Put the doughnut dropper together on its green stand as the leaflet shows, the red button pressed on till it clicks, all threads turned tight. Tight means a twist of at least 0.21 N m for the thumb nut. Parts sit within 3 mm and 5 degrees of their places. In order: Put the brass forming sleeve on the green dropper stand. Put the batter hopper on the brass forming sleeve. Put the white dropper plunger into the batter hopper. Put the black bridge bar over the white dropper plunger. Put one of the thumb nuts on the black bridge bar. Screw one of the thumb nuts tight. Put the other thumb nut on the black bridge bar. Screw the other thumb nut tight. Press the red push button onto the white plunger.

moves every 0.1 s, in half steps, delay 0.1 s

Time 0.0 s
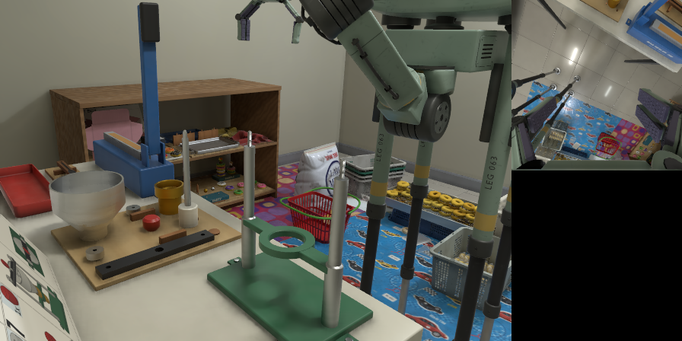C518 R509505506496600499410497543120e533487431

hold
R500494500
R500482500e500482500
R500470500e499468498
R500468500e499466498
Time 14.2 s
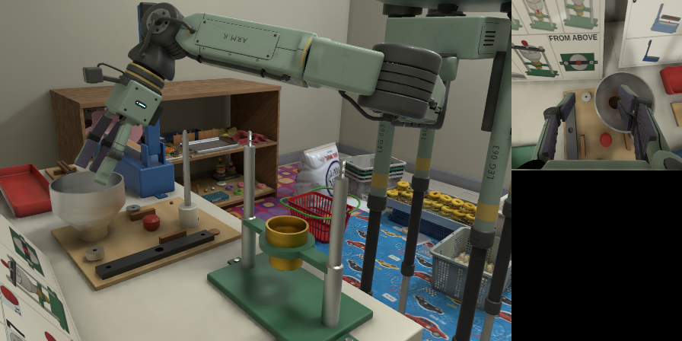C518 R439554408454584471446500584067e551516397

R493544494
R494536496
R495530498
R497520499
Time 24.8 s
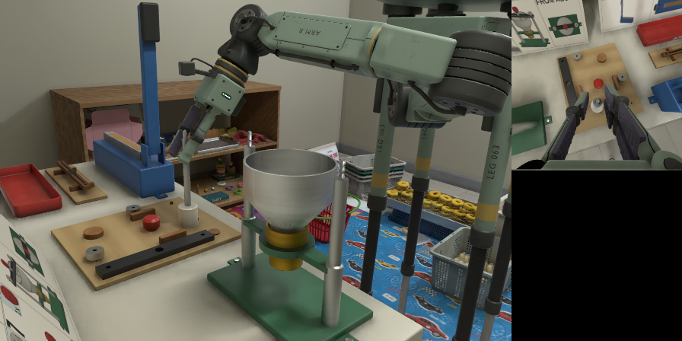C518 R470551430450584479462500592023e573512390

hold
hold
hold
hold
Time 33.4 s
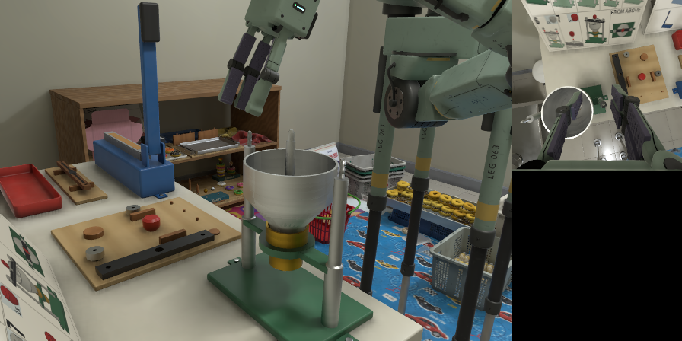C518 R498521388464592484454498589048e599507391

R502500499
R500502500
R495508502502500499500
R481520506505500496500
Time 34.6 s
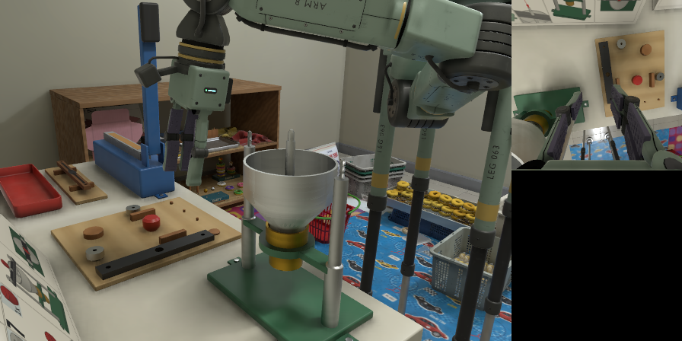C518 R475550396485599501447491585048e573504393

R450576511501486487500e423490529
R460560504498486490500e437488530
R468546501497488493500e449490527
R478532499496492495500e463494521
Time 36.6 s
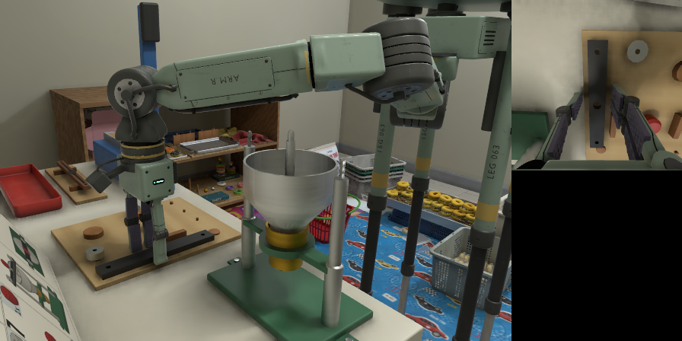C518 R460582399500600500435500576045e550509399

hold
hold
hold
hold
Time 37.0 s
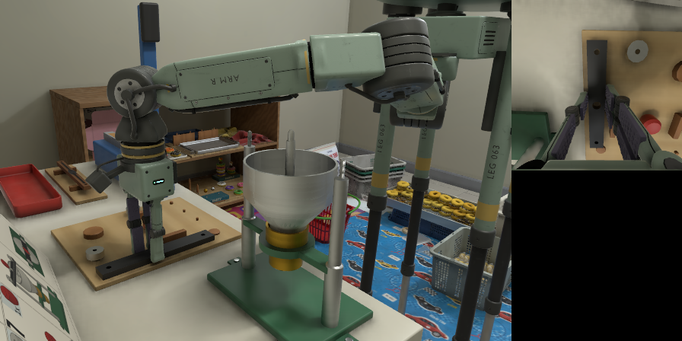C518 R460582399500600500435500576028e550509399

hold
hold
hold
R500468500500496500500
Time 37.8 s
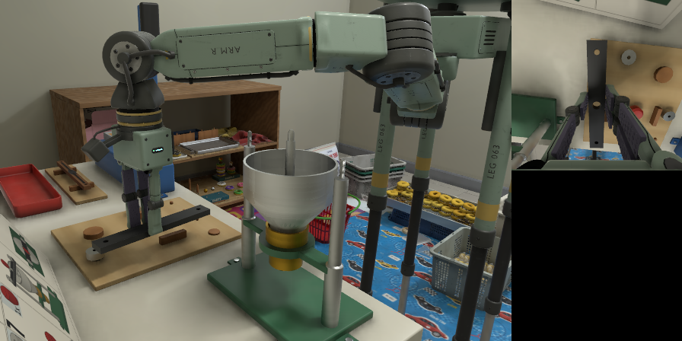C518 R459567398500600500427500568027e550504401

R479408472500464500500
R478420464500464500500
R477430453500464500500
R488444444499464498500
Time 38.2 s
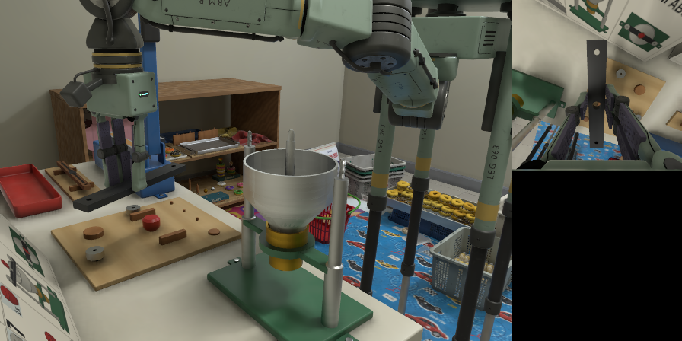C518 R455548392500600501411500546027e544500406

R502448440497462499500
R524454441498462501500
R543460448498464501500
R557468460498464501500
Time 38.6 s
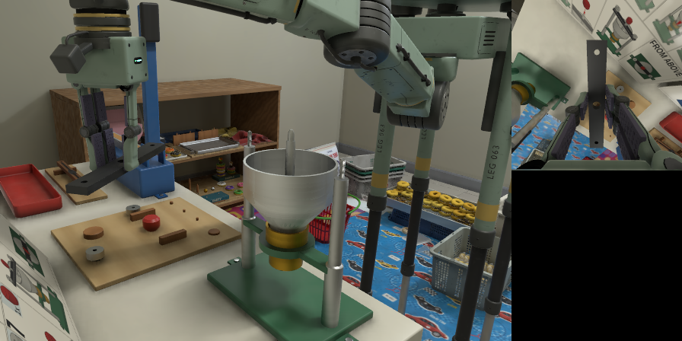C518 R458538379500600501402500520027e539499411

R564470472500464500500
R570470480502464499500
R572470486502464499500e572476475
R574470489502464499500e575482476
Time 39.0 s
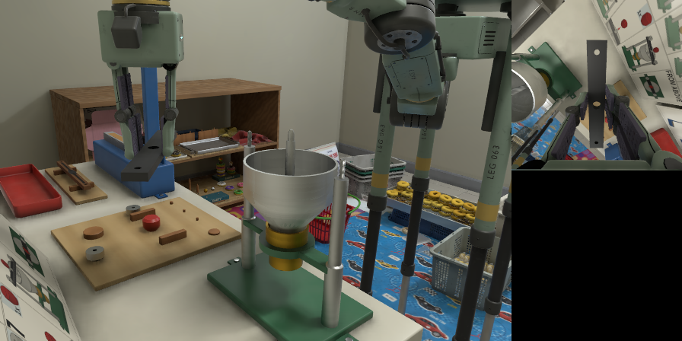C518 R471531374500600500400500493027e551493406

R577470492500464500500e575486476
R579470496502466499500e575494478
R584470498502464499500e577502477
R590468500502464499500e583494485
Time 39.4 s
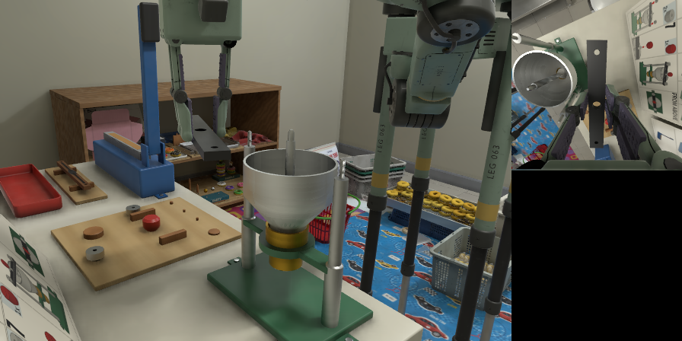C518 R488525372499600500406499467027e568489401

R593470503501466497500e586486497
R595474506501468497500e585498495
R586484508502472499500e581506495
R563502505502480499500e562506497
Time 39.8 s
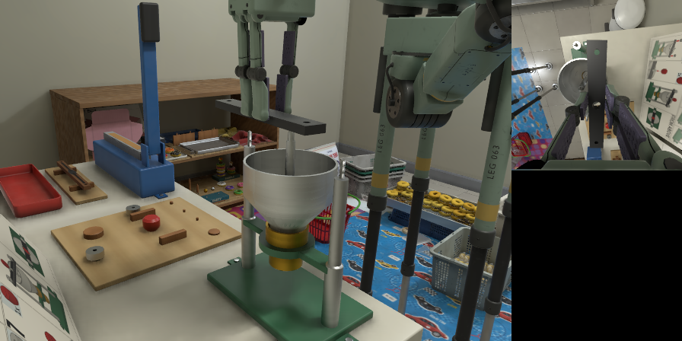C518 R508519373499600500417499445027e587488399

R535518504502488499500
R514518502
hold
hold
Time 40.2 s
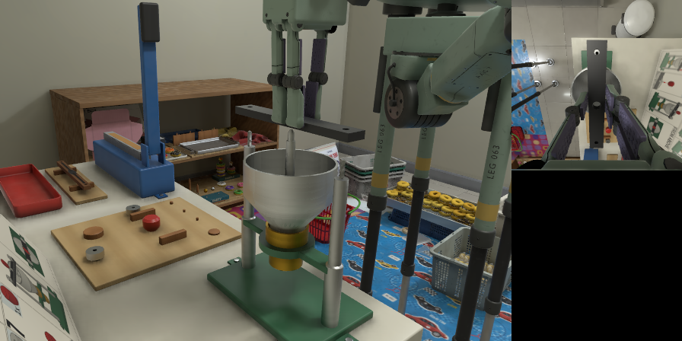C518 R515521374500600500421500438027e597489398

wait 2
R500502500
R500504500
R500508500501500497500
R500510500
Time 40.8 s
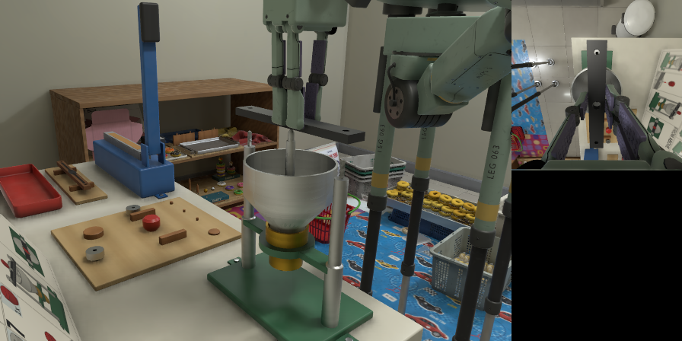C518 R515522374500600500421500438027e597490398

R498510501500500500500
R500510500
R500512500
R500512500
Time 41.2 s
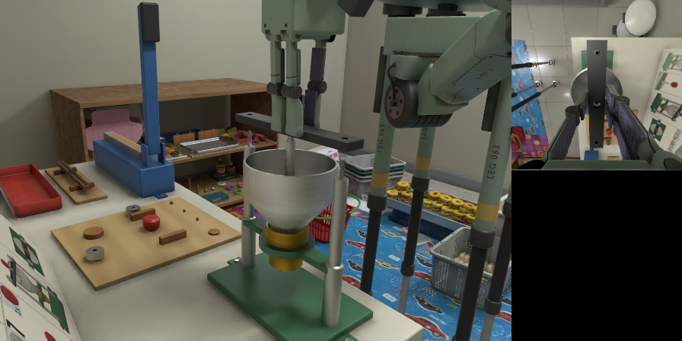C518 R515524374500600501421501438027e597490398

R500510500
R500510500
R500510500
R500512500
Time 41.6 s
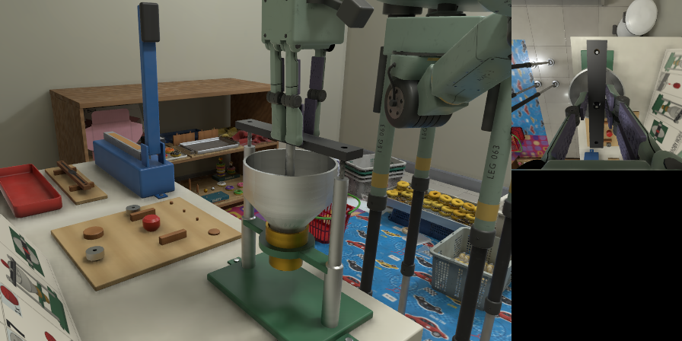C518 R515527374500600501421501438027e598491397

R500510500
R500510500
R500510500
R500512500
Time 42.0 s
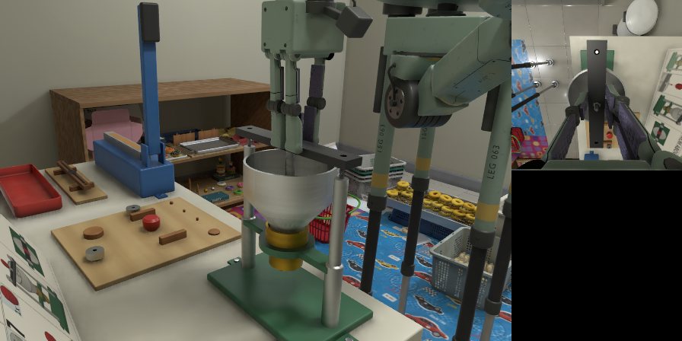C518 R515529374500600501421501438027e598492397

R500512500
R500512500
R500510500
R500510500
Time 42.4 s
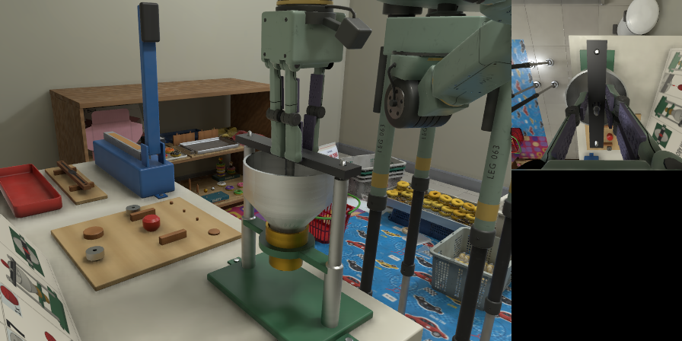C518 R515532374500600501421501438027e599493396

hold
hold
hold
R501500502500500500518
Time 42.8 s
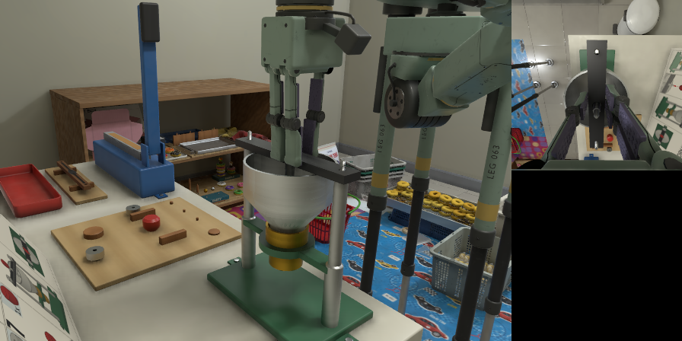C518 R515533374500600501421501438027e599494396

hold
R500500500
hold
hold
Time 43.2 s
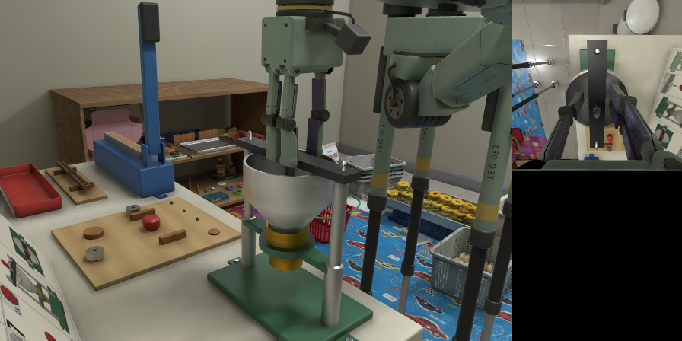C518 R515533374500600501421501438046e600494396

hold
R500484500
R500454500
R491438510
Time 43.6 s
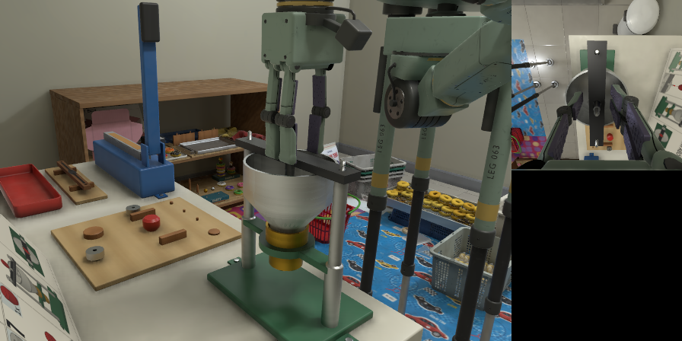C518 R515530374500600501421501438046e599493396

R478444529
R461466550500502500500
R444492566e458494503
R431510576500504500500e445518489
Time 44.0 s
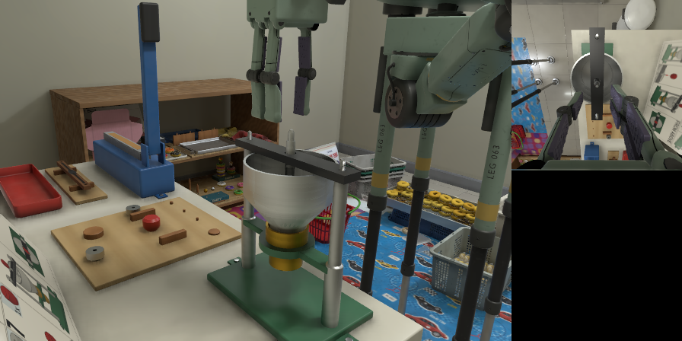C518 R509520381500600501421500439046e594488399

R426524576e440524487
R427532573500502500500e439514496
R429536573500502500500e440508502
R428538571501504502500
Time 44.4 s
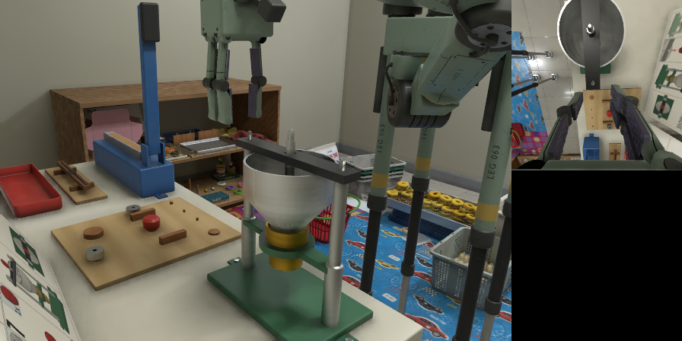C518 R494526398501600500420501440046e581491398

R427542567501504502500
R428546564
R427548563498502501500
R428550560499504503500
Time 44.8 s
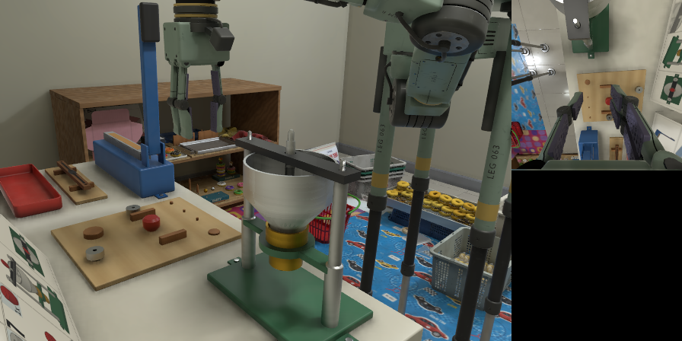C518 R478535412500600500419501442046e567493399

R427554563501504502500
R430556559501504502500
R430556555
R430560555501502502500
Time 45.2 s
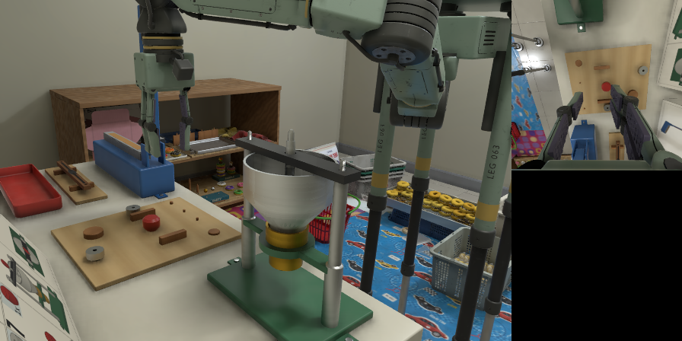C518 R463547425500600500417500444046e552497403

R431562552498504501500
R432568549
R435572546501502502500
R448570536501502502500e451546524
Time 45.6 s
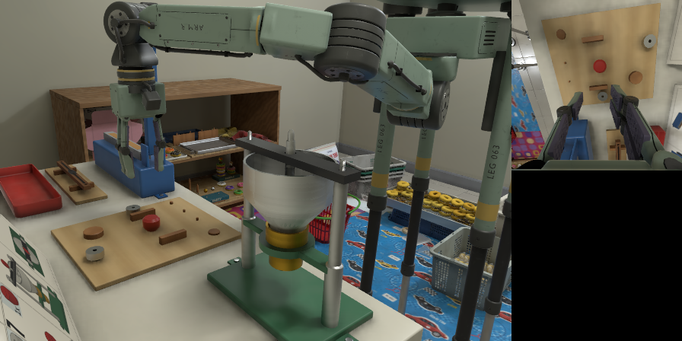C518 R448561436501600500416500446046e536504410

R465566524
R482548510
R495520502
hold
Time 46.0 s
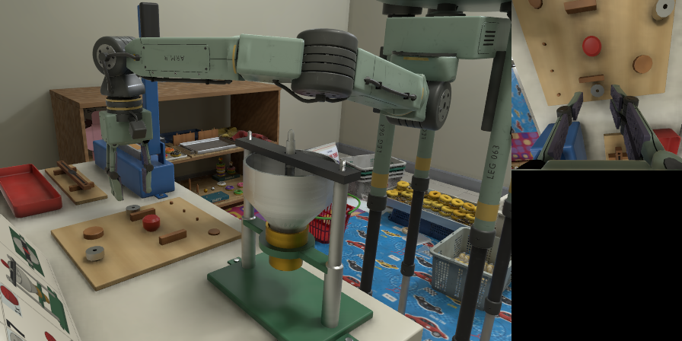C518 R441573441500600500415500447046e528512414

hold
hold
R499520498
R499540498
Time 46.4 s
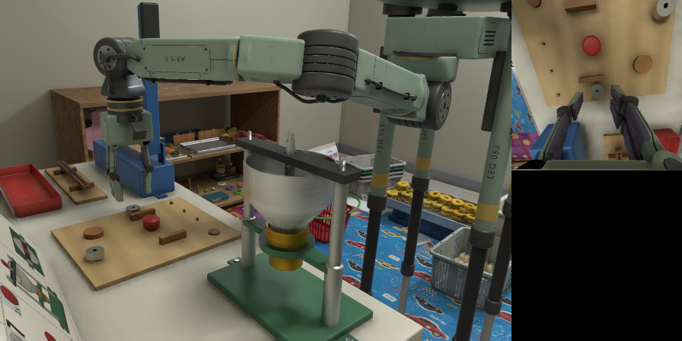C518 R441573441500600500415500447046e528512414

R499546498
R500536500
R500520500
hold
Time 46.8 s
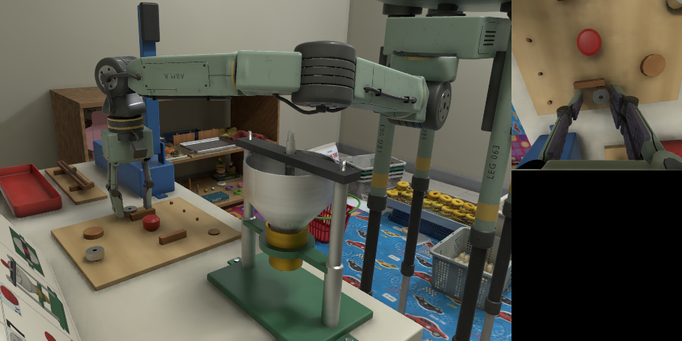C518 R441581441500600500415500447046e527516413

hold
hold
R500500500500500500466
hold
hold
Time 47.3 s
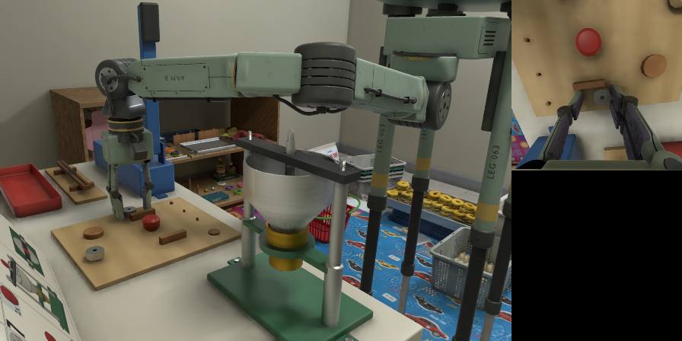C518 R441582440500600500415500447042e528516413

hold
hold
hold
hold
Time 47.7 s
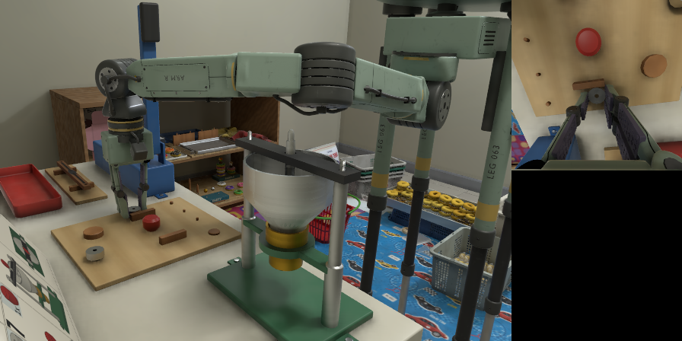C518 R441582441500600500415500447025e528516413

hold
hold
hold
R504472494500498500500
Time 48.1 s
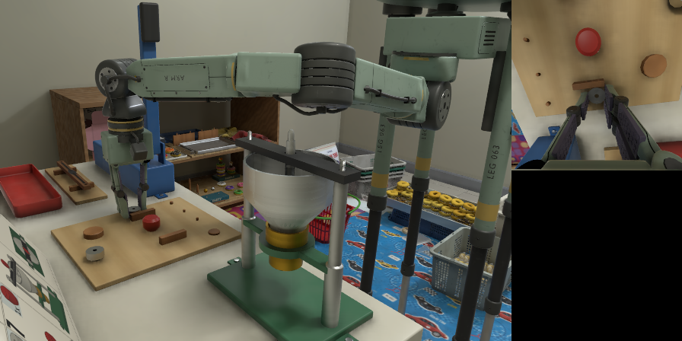C518 R441582441500600500415500447025e527516413

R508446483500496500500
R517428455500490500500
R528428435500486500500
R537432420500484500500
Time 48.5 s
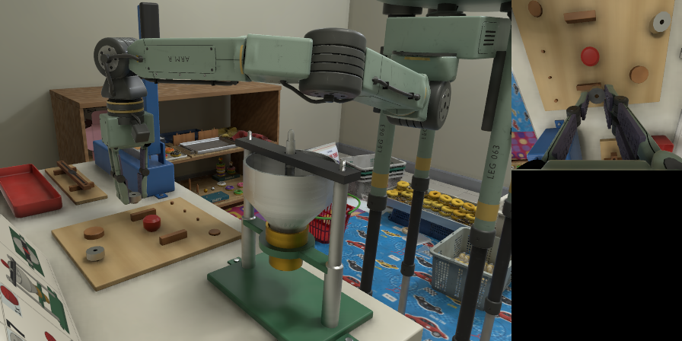C518 R444571434499600500418499443025e530512412

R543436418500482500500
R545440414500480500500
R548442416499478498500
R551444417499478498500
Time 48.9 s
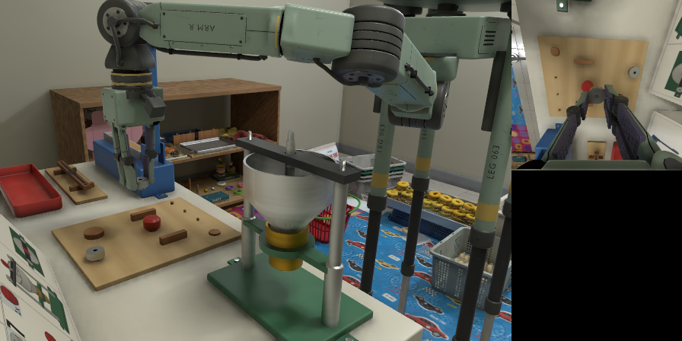C518 R453557417499600500427499432025e542505406

R552448420500478500500
R559448420500476500500
R561448421501476497500
R564450422501476497500
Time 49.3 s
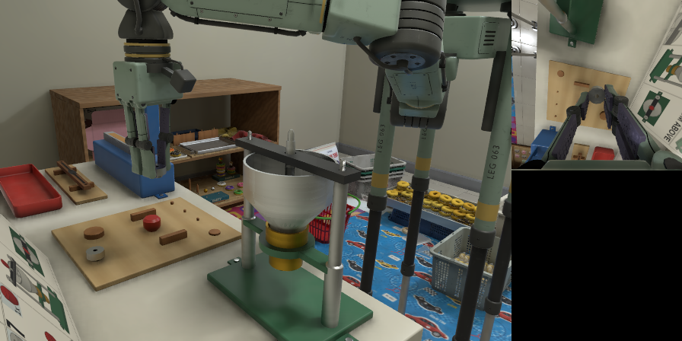C518 R465546399499600500440499420025e553499402

R567452423500476500500e553484486
R569454428500476500500
R573454428499474498500
R575456432499476498500
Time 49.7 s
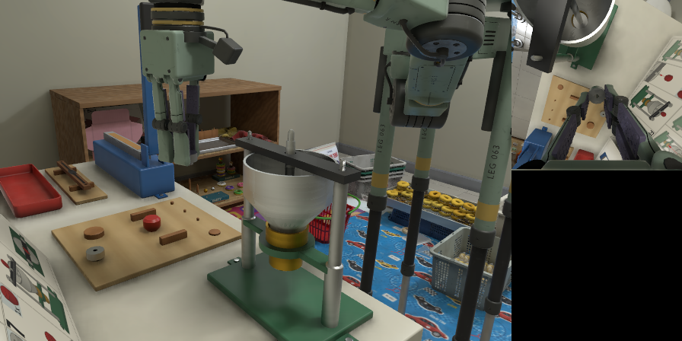C518 R479536383499600500455500411025e565495399

R580458434499476498500
R584462441500478500500
R590464445500480500500
R596466449500480500500
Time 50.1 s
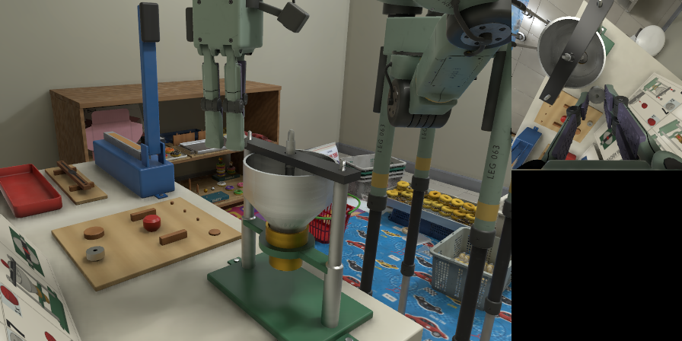C518 R497527370499600500471500404025e577490398

R598472455500480500500
R601484467499482498500
R595496478501486497500
R571514486501490497500
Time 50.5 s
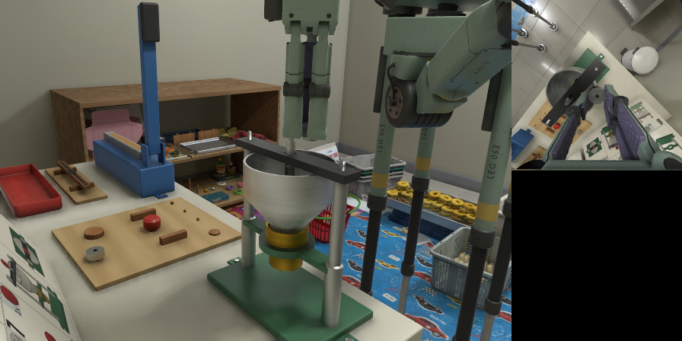C518 R518522361499600499484499401025e594487399

R540526496502494499500
R515522500
hold
hold
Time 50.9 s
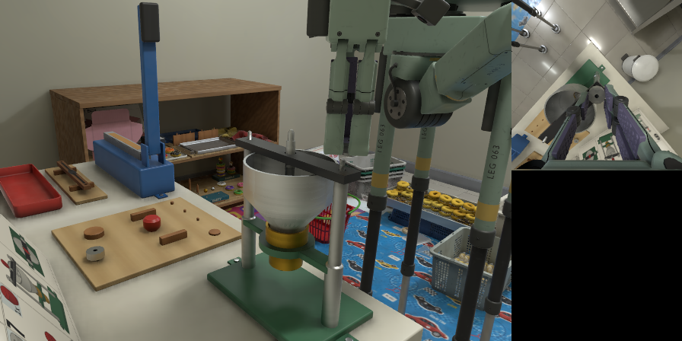C518 R526526360500600500488500401025e603488400

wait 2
R496502502
R493506503
R490506502
R494506501
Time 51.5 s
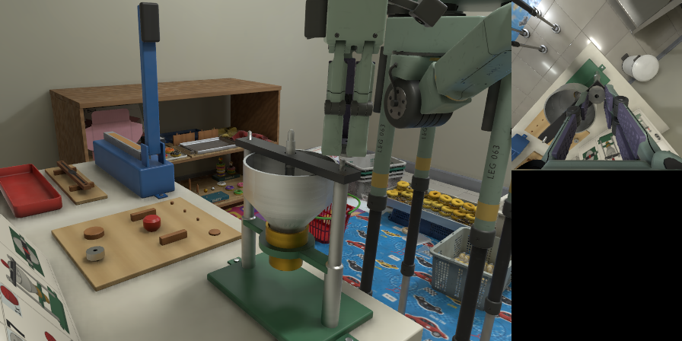C518 R525526360500600500488500401025e603488400

R498506501
hold
R500504500
R500506500
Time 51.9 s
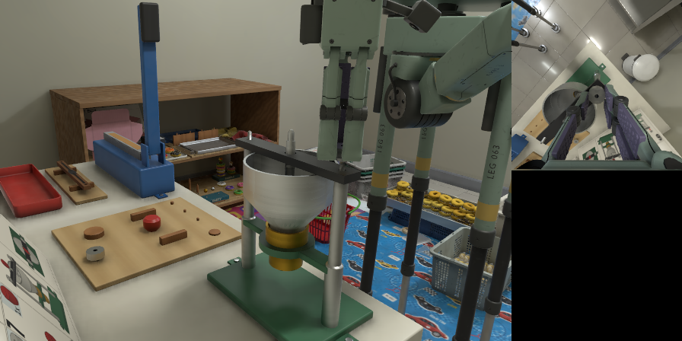C518 R524527360500600500488500401025e603488400

R500510500
R500510500
R500506500
hold
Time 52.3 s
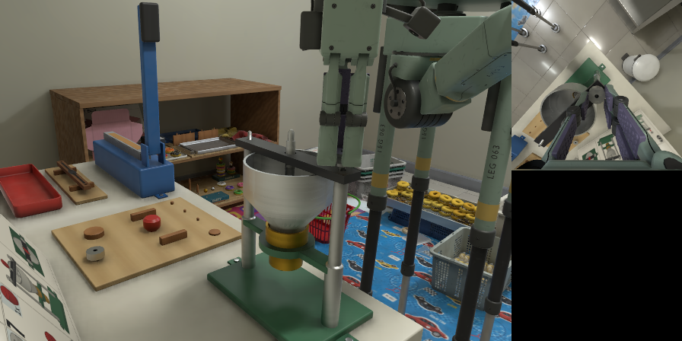C518 R524529360500600500488500401025e603489399

R501502502
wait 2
R501502502500542500500e502518490
R501502502500586500500
R500502500500606500500
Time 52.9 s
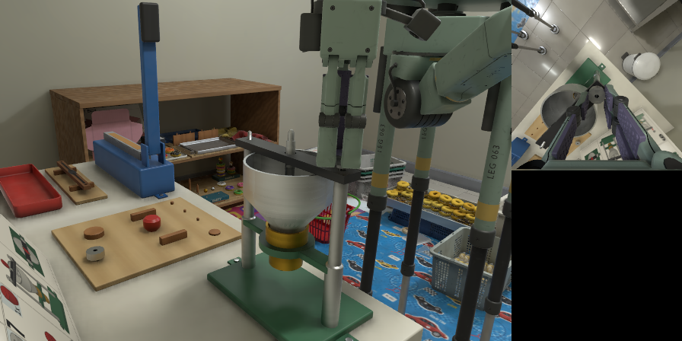C518 R524529360500600500477500403025e603490399

R499502498500608500500
R498502496501608502500
R496502495501608502500
R495502493499608503500
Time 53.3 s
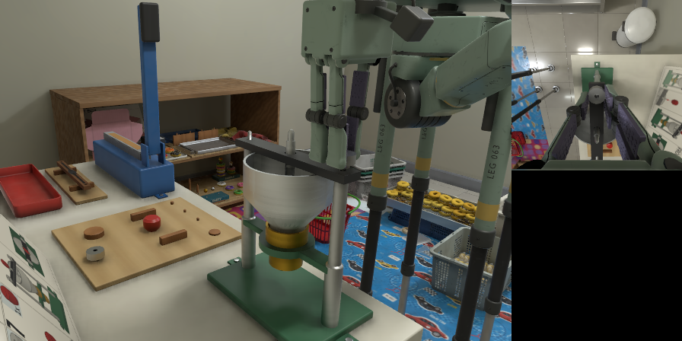C518 R525529361500600501415501447025e603496396

R492502492499604503500
R492502492499580503500
R490502491497554503500
R488502492497540503500
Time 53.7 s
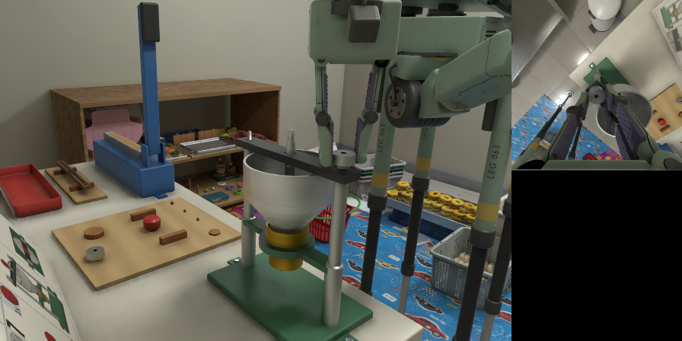C518 R526529361501600502401501514025e603500394

R488502492498538505500
R486502493498538505500
R486502493498542505500
R484502494498566505500e501498502
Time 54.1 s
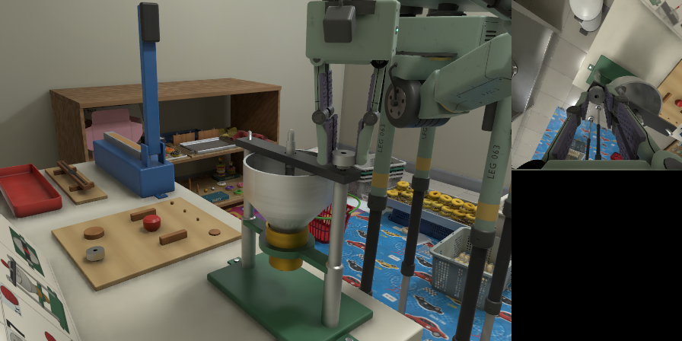C518 R526529361502600501409501540025e602501393

R484502494498592505500e498498501
R482502495498606505500
R482502495500610504500e498500501
R481502497501610506500e498496501
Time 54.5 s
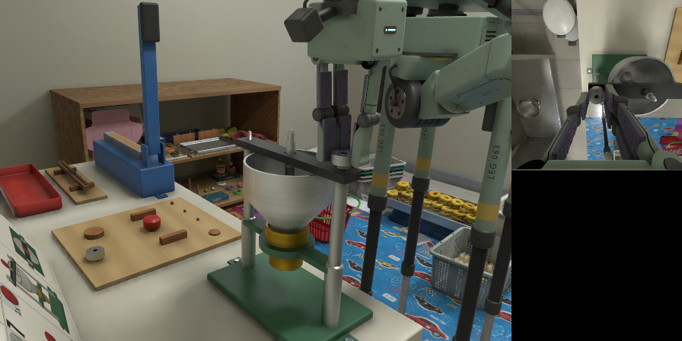C518 R527529361502600501447501585025e602502393

R482500499501612506500
R480500500501610506500e497500499
R481500502502608505500e498498501
R480500504502610505500e497508497
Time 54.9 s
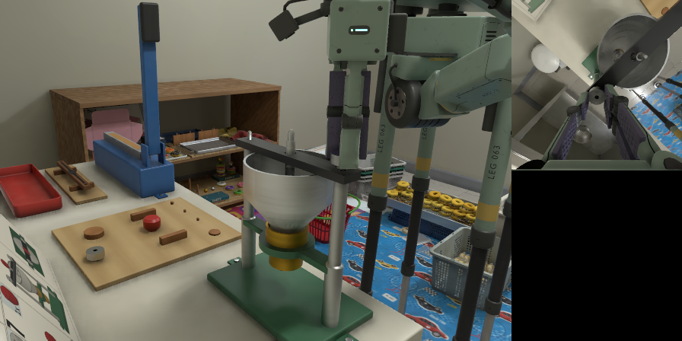C518 R527529360502600500522500597025e602501393

R481500506502610505500e497500499
R482500508502610505500e498498501
R484500507503610503500
R484500509503612503500e494506496
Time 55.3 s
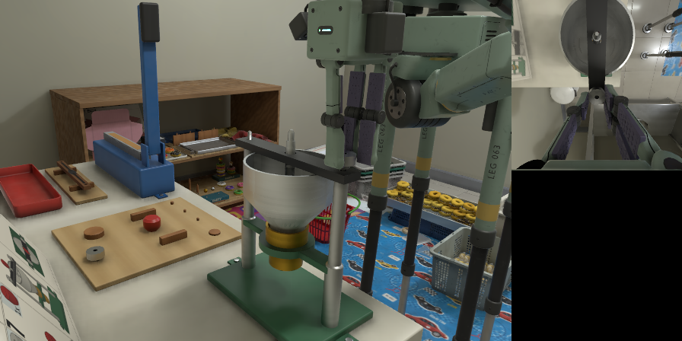C518 R526529359501600499584499554025e603500393

R485500511503610503500e498498501
R487500510503610503500e497506497
R490500511505610502500e492516492
R490500511504610500500e496498500
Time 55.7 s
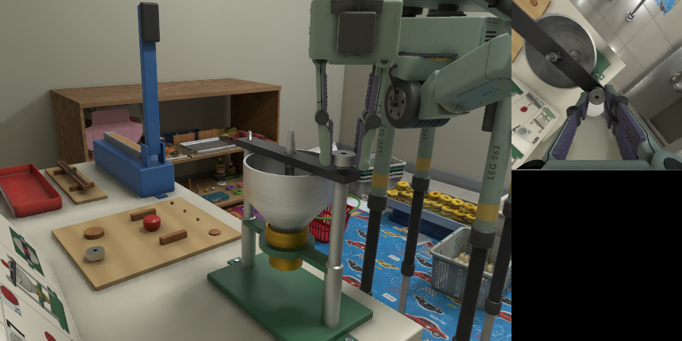C518 R526530359501600499597499477025e602501393

R491500510503602501500e498496501
R493500510503566501500e497500499
hold
hold
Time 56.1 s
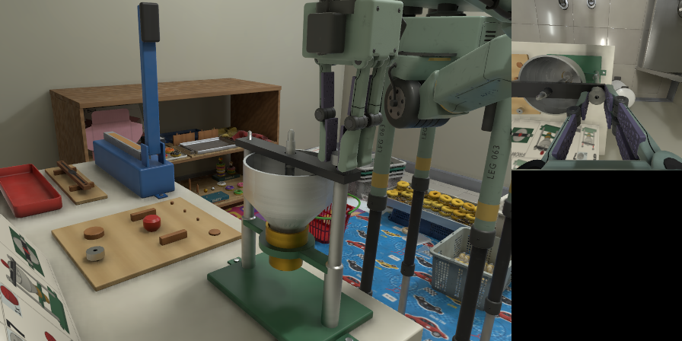C518 R525530359500600499562499422025e602501393

R495500509503502501500
R500500500500500500500
hold
hold
hold
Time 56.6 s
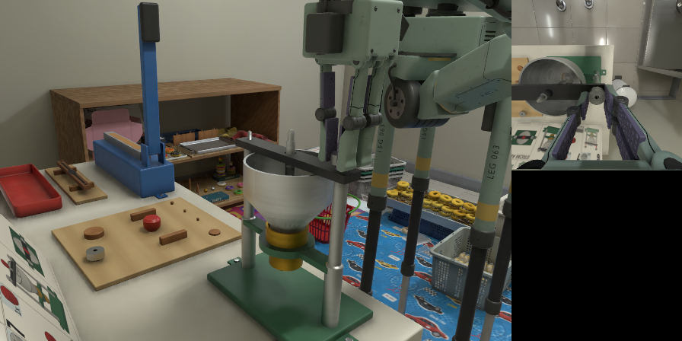C518 R525530359500600499561499421025e602501393

R496500506503458501510
R494500507503412501500
R494500507501392502500
R498500505500392500500
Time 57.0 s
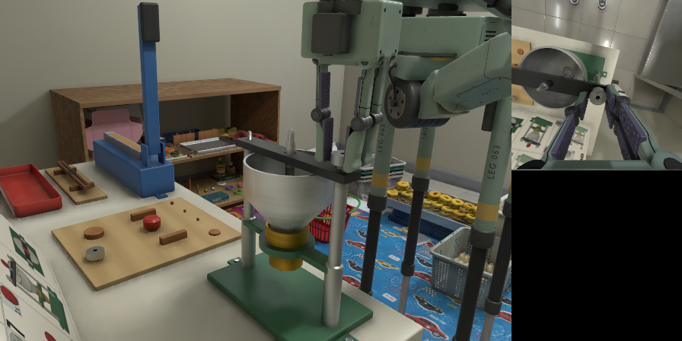C518 R525530360500600500582500443032e602500393

R499500503500392500500
R498500501500392500500
R498500501501390502500
R498498501501392502500e505470517
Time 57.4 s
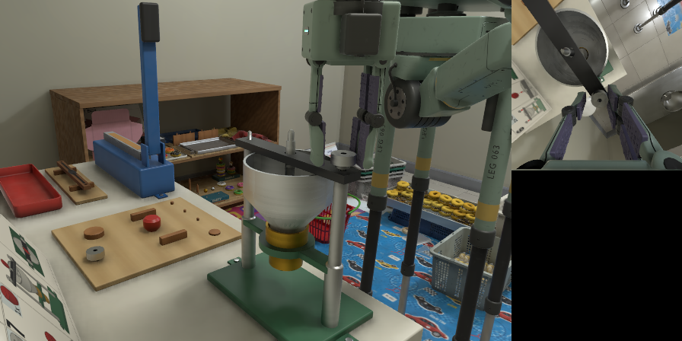C518 R525530360500600500598500520035e603496396

R498498501500392500500e501486508
R498498501500392500500
R500502500500392500500e502502499
R502500499500390500500e501504497
